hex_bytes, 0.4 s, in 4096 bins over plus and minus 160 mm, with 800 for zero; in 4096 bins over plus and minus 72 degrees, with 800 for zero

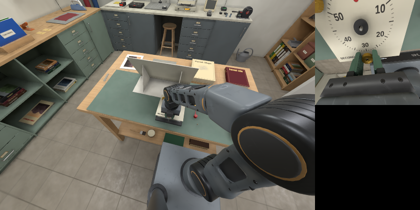R 70 530 294, 0 100 0, 98 -1 -22, 26. Camera 630, 0 83 56, 100 0 0

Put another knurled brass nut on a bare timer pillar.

80080280080C7FFD0AC59
